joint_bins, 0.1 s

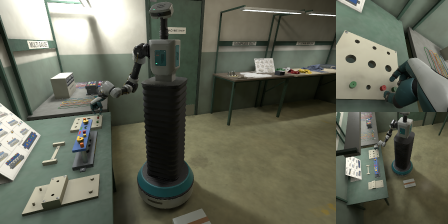R joints -14 25 115 -13 -95 81, 314 -429 67, 1 0 -100, 26 -97 0, 14, tips 15 27 124, 15 68 126, 6 44 74, -10 40 66, -21 39 59. Torso joints 459. Base. Camera 1258 470 555, -87 -31 -38, -33 94 0

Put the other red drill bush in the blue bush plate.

128 128 126 128 130 128 36 128 128 128 128 128 128 128 128 128 128 128 128 128 128 128 128 128 128 128
